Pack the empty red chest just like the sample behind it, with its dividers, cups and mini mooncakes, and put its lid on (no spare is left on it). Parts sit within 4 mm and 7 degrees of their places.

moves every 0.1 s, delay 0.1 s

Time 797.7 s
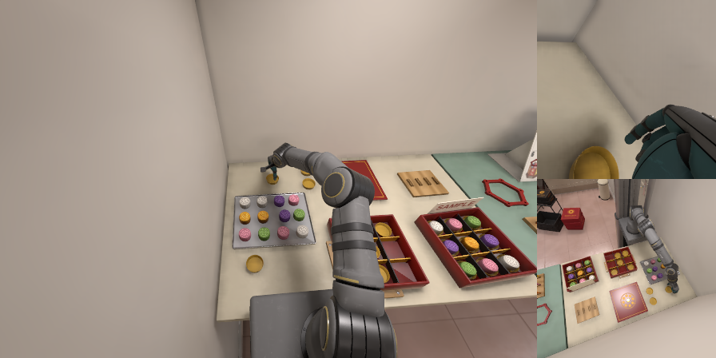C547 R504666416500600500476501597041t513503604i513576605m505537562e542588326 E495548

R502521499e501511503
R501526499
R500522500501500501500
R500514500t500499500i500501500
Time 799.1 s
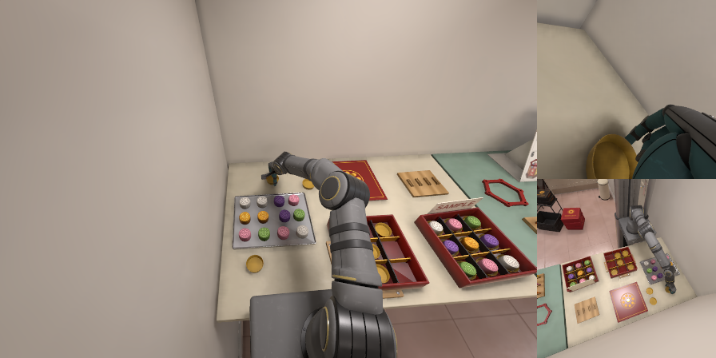C547 R504676416499600500476500597039t513504604i513573605m505537562e542593327 E495548

Rt501514499i501485499m500500497
Rt501518499i501481498
R502492499t501514500i501485499
R504478497t500511499i501488499m500500497
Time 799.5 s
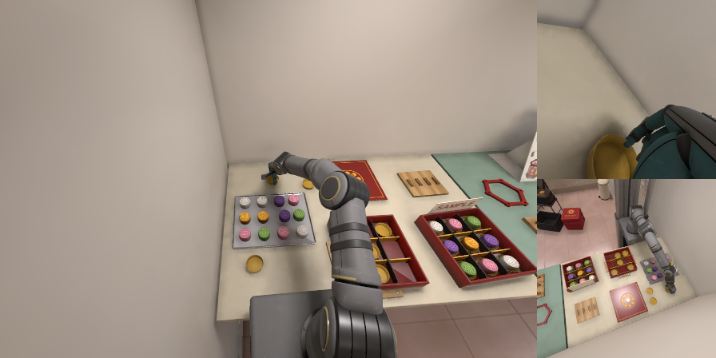C547 R504675416500600500476500597034t512507604i512570605m505537560e542593327 E495548

R512466490500498500500t500508500i501491500
R524461480500495500500t501506500i501493500m500500497
R536463471500492500500t501505500i501495500m500500497
R544469464500491500500t500504500i500496500m500500499
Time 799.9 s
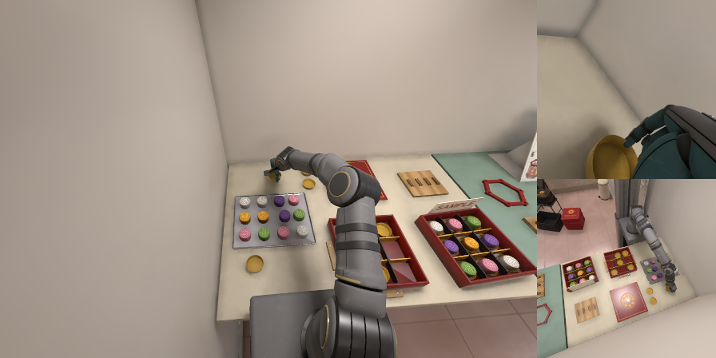C547 R508667413499600501474499597035t512506605i512570605m505537557e546585324 E495548

R548476461500490500500i500496500m500500501
R550482459500489500500e555483462
R551486458500488500500t500505500i500495500
R552488457500488500500t501506500i501494500
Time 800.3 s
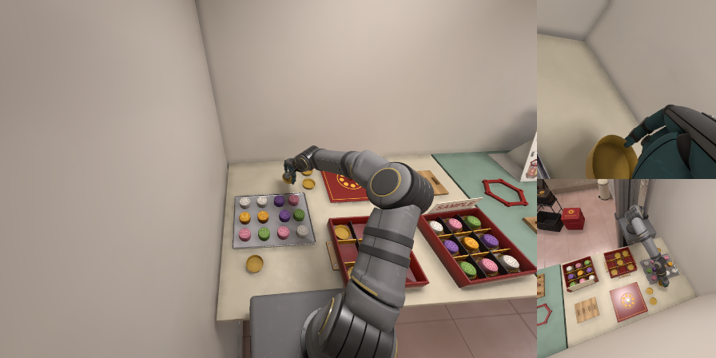C547 R523658401500600501464499593035t512506605i512570605m505537557e562574313 E495548

R552490457500489500500
R552492457500489501500t500506500m500500499
R552495458500489501500
R553496458500488501500
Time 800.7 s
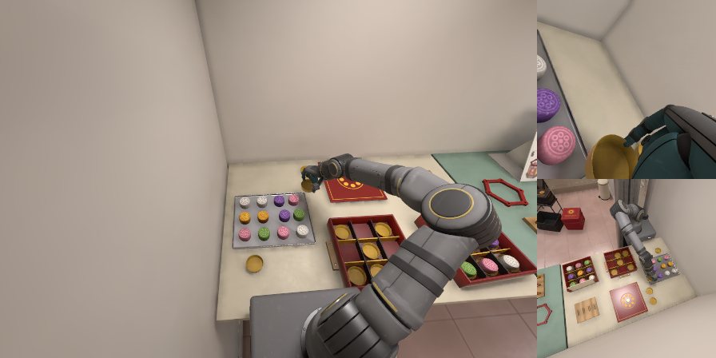C547 R543654384500600502451498587035t513506605i513570606m505537556e584575293 E495548

R553498458500488501500
R553499458500488501500e533531446
R553501458500489501500e526531448
R553503458500489500500e520531450
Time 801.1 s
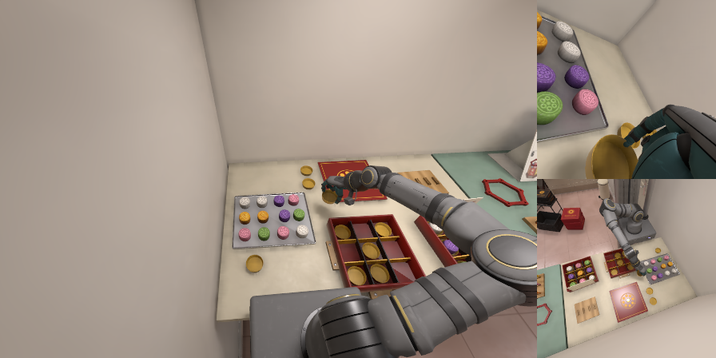C547 R558653372499600502441497580035t512506605i513570606m505537556e593581279 E495548

R552506458500489500500
R551509458500489500500
R546513463500490501500
R537518470500492501500
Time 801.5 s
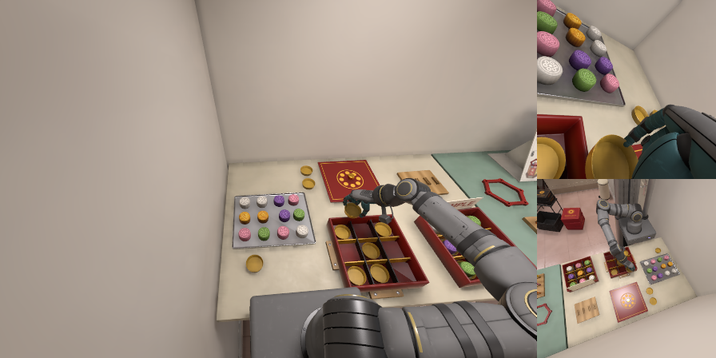C547 R576655357498600503431497572035t512506605i513570606m505537556e599591263 E495548

R524517480500494501500
R513511490
hold
Rt502506500i500494500
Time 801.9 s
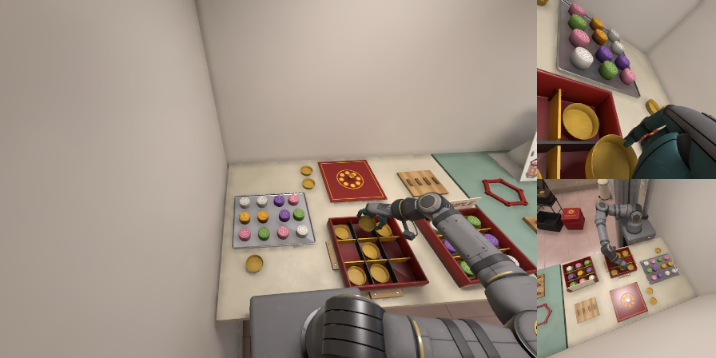C547 R585660349497600503425496567035t512506605i513570606m505537556e600598257 E495548

hold
hold
hold
hold
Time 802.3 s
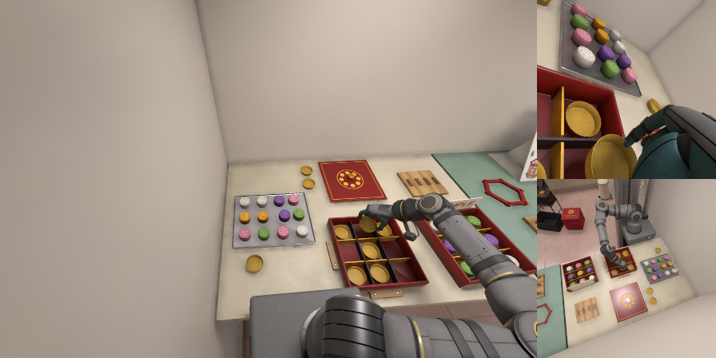C547 R586660349497600503425496566035t514506605i513570606m505537556e600598257 E495548

R499500501
hold
Rt499506500
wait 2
R499509502
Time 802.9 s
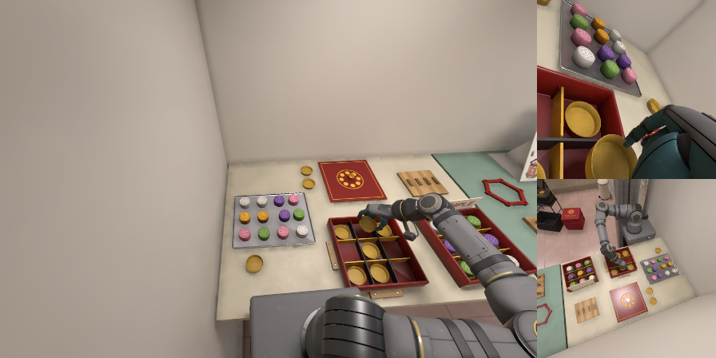C547 R586660349497600503425496566035t513506605i513570606m505537556e600598257 E495548

R499519503
R499527503
R500529502500500499500
R500526501
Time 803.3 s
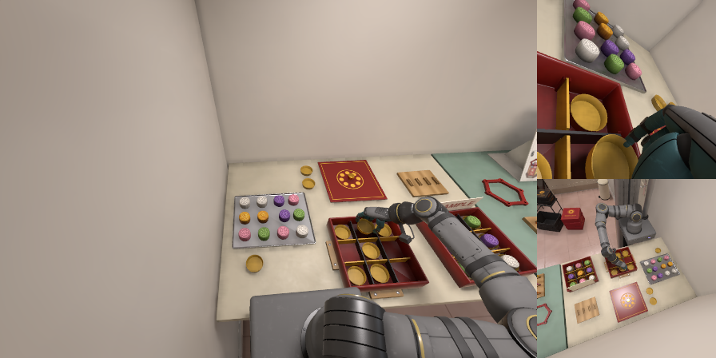C547 R586667350497600503425496566035t513506605i513570606m505537556e600600258 E495548

R500521500
R500513500
hold
hold
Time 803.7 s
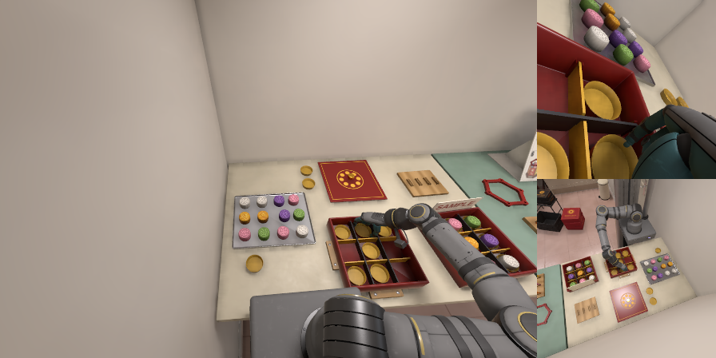C547 R586673350498600503425496566035t513506605i513570606m505537556e601603259 E495548

hold
Rt500505500i500495500
R499499501t500502500i500498500
Rt500499500i500501500
R500497501t500498500i500501500
R500486501t500498500i500502500e500498499
R500472500t500498500i500502500
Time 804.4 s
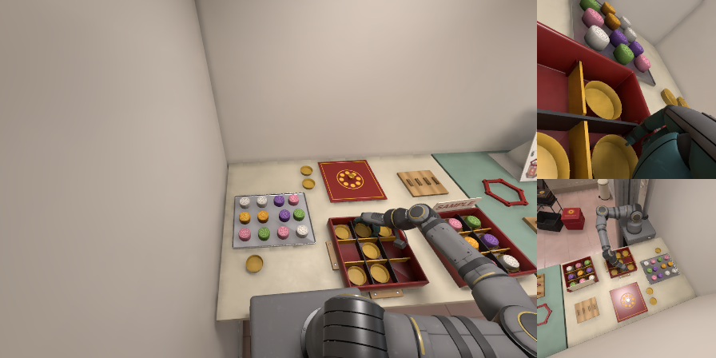C547 R586673350498600503425496566037t513505604i513572606m505537556e601603260 E495548

R496458499500499500500
R490451497500497500500i500502500m500500502
R473457493499493500500m500500504
R457468488499490500500m500500505
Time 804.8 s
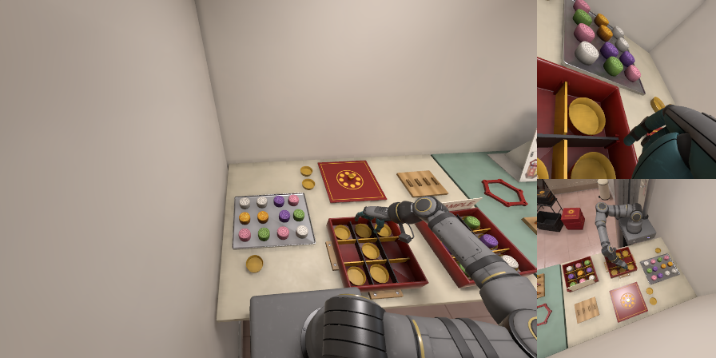C547 R584660349498600503424496565040t513503604i513574606m505537557e599596257 E495548

R444481484499487500500e495485495
R440488483499486500500m500500502e497491496
R438493482499486500500m500500501
R438495482499486500500m500500501
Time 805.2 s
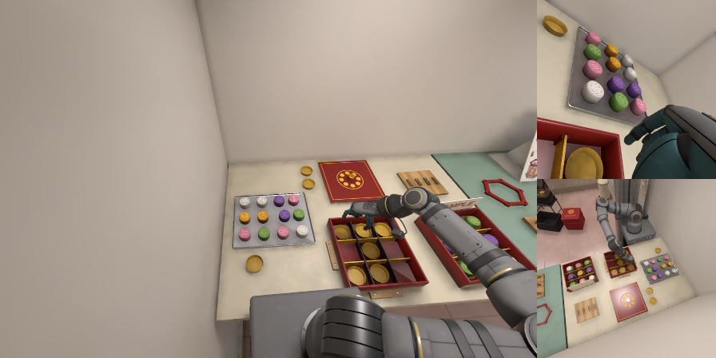C547 R568653345498600502417497555041t513503604i513575606m505537561e598592255 E495548

R438497482499485500500
R438499482500485500500
R438500482500485500500
R438502482500486500500
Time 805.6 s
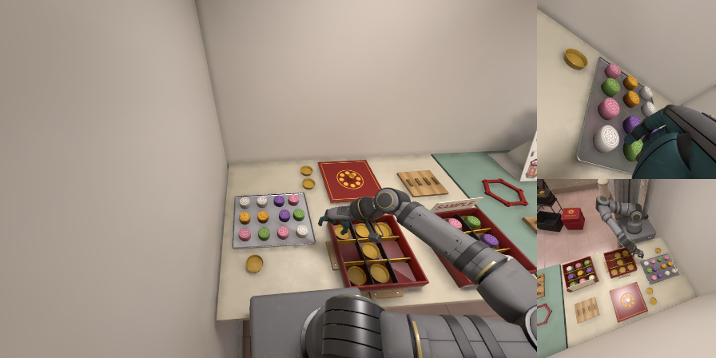C547 R547651338499600501408499540041t513503604i513575606m505537562e597588258 E495548

R438503482499486500500e497493531
R438504482499486500500
R438506482499486500500
R439508482500486500500
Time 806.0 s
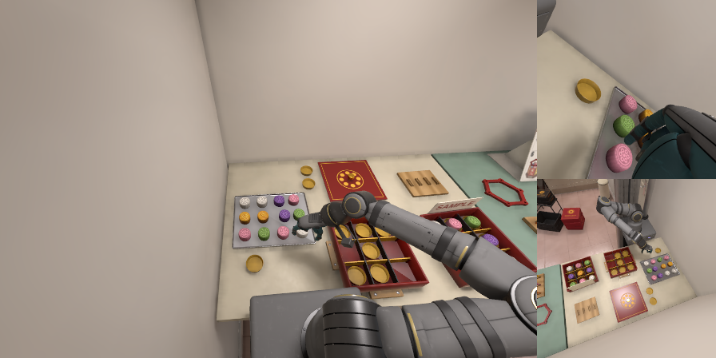C547 R526652332500600500403500524041t513503604i513575606m505537562e596584268 E495548

R439510482500486500500
R440513482500486500500
R442518482500486500500
R446522484500487500500
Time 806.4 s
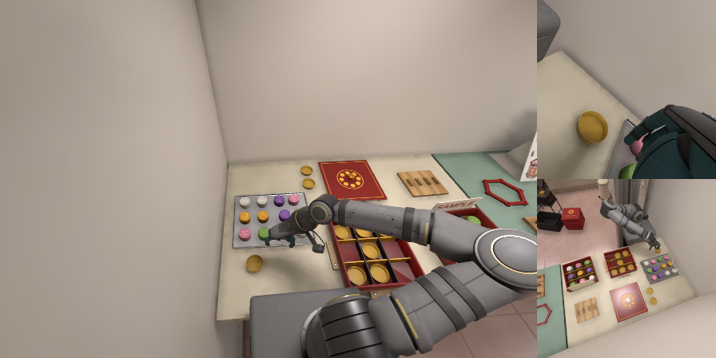C547 R502656325501600500400501505041t513503604i513575606m505537562e587578290 E495548

R457526488500490501500
R471526492500493501500
R485519496
hold
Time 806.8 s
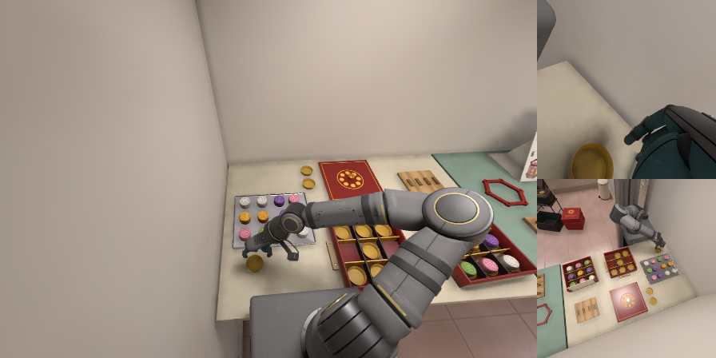C547 R489664321501600499400500494041t513503604i513575606m505537562e579578303 E495548

R499503500
hold
hold
hold
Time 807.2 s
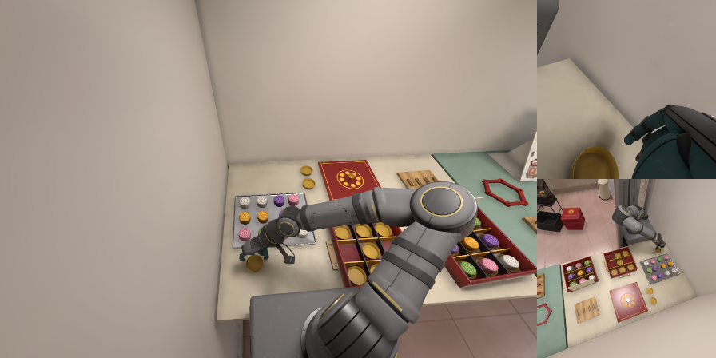C547 R487666321500600500400500493041t513503604i513575606m505537562e576578305 E495548

R501511501t500496500i500505500
R501521501
R501525501
R500522500
R500514500
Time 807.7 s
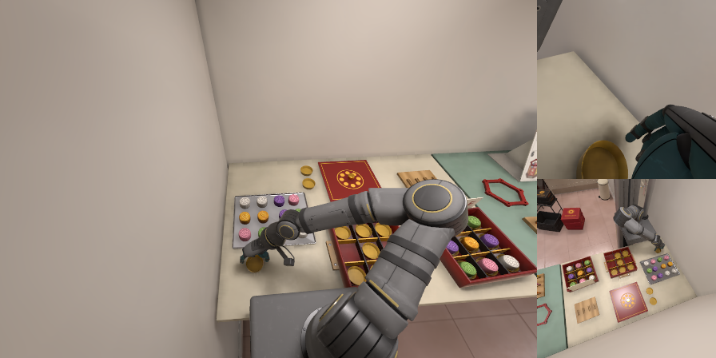C547 R488672321500600500400500493047t513499604i513579606m505537562e575579308 E495548

hold
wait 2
Rt500503500i500499500
Rt500505500i500497500
Rt500505500i500497500
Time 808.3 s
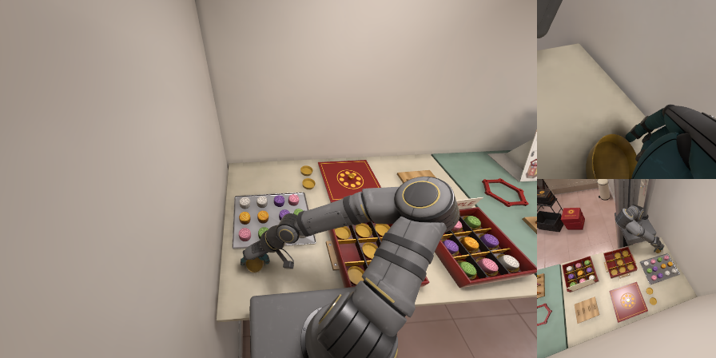C547 R488675321500600500400500493045t513500604i513579606m505537562e573580310 E495548

Rt500505500i500497500
Rt500504500i500497500
Rt500504500i500497500
Ri500497500
Ri500497500
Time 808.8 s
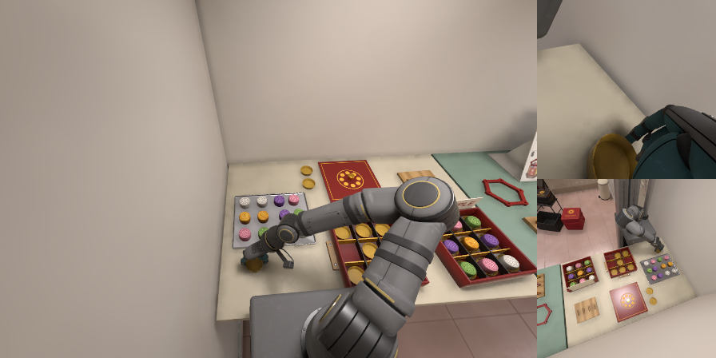C547 R488675321500600500400500493037t513506604i513574606m505537562e573580310 E495548

Rt500509500i500491500m500500499
Rt501521498i501480499m500500497
R501497500t502527495i502474496e502500498
R503486501500501500500t501523496i502478497m500500497e509498491
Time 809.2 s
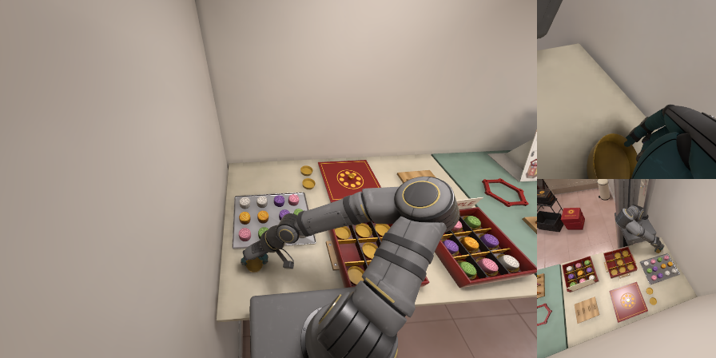C547 R488675321500600500400500493033t513509605i512572606m505537560e573580310 E495548

R507472503500502500500t501521497i502479497m500500497e518495480
R520462507500506500500t501516498i502483498e531495465
R534459511500510500500t500512499i501487499m500500497e539497450
R548463514500514501500t500509499i501491499
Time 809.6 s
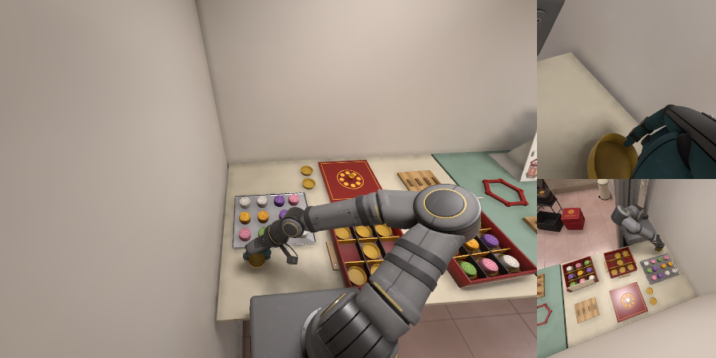C547 R491666322500600500400500497033t513509605i513572606m505537557e578578304 E495548

R556470515500516501500t500506500i501494500m500500498
R561478515500517501500t500504500i501496500m500501498
R563484514500518501500t500503500i500497500m500500499
R565488512500518501500t500503500m500500501
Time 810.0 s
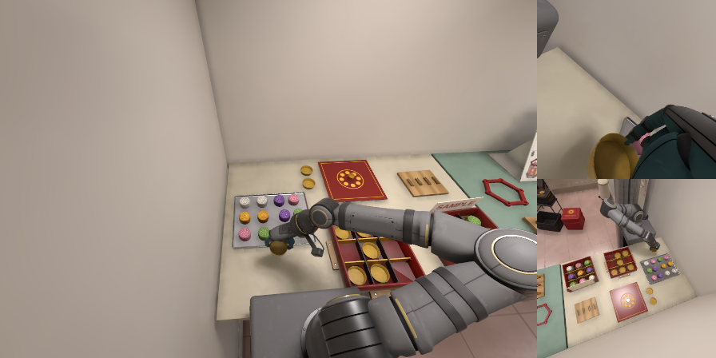C547 R510656327499600501401499516035t513508605i513573605m505538554e591579282 E495548

R566491510500519501500t500504500i500496500m500499502
R567495508500519500500t500505500i500495500
R568498506500519500500t500507500i500493500
R568500503500519500500e497513450
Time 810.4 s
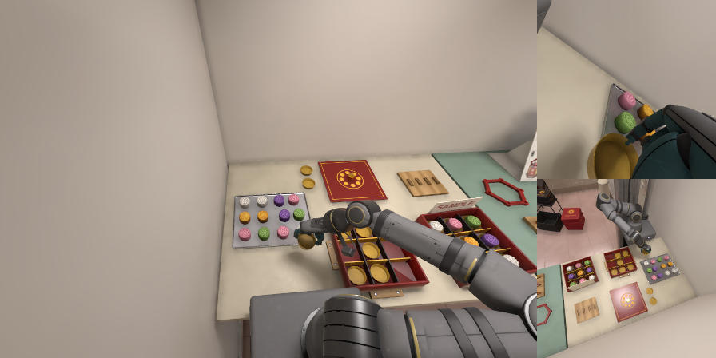C547 R532653330498600501407497537034t513508605i513573605m505537556e596583260 E495548

R568503501500519500500m500501499
R567507498500519500500
R563512497500518500500
R552517496500514500500
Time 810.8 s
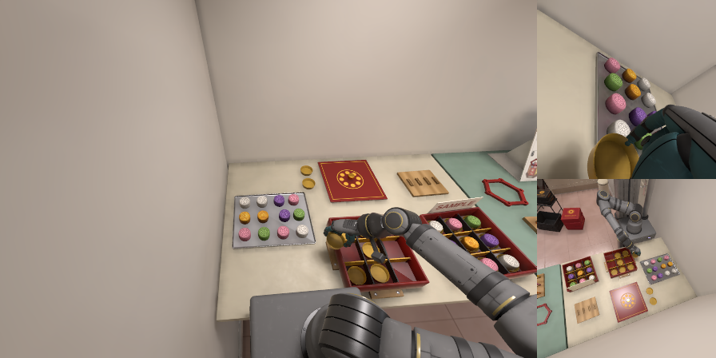C547 R555654330497600502418496557034t513508605i512573605m505538555e594587244 E495548

R538519496500510500500
R522515498500506500500
hold
Rt500505499i500495500m500499501
